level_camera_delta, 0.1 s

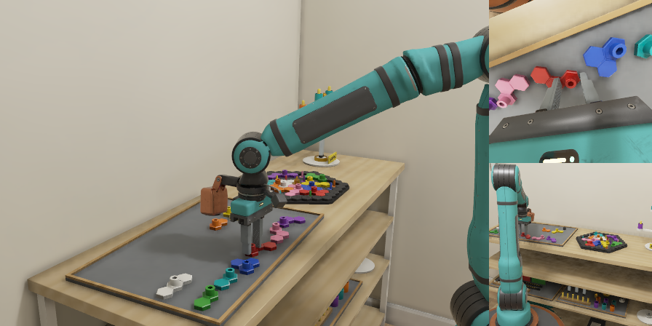R 18 480 1029, 0 100 0, -55 0 -84, 36. Camera 511, 0 26 97, 100 0 0

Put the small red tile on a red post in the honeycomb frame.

R500500500500500501464
